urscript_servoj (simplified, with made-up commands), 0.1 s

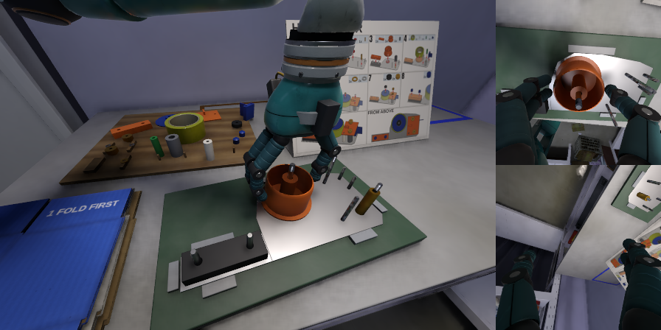R joints 96 86 -66 141 93 -91 8, 344 -250 275, 32 -12 -94, 35 94 0, 126, tips 0 -75 146, 12 74 147, -12 74 147. L joints 71 40 -67 111 -106 91 38, 375 69 70, 0 -1 -100, 71 -70 0, 80, tips 0 49 145, 12 -48 147, -12 -48 147. Torso joints 487. Base. Head 28 40. Camera 183 40 254, 68 36 -64, 47 -88 0
right: servoj([1.6769, 1.4985, -1.1561, 2.4620, 1.6183, -1.5857, 0.1368])
right: rq_move(0)
right: set_thumb([0.000, -0.075, 0.146])
right: set_index([0.012, 0.074, 0.147])
right: set_middle([-0.012, 0.074, 0.147])
left: servoj([1.2416, 0.7036, -1.1776, 1.9364, -1.8524, 1.5948, 0.6602])
left: rq_move(92)
left: set_thumb([0.000, 0.049, 0.145])
left: set_index([0.012, -0.048, 0.147])
left: set_middle([-0.012, -0.048, 0.147])
set_torso([0.487])
set_base([0.000, 0.000, 0.0000])
set_head([0.4872, 0.6972])

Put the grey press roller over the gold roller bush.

left: servoj([1.2601, 0.7107, -1.1609, 1.9484, -1.8265, 1.6133, 0.6678])
left: set_middle([-0.012, -0.049, 0.147])
set_head([0.4872, 0.6956])
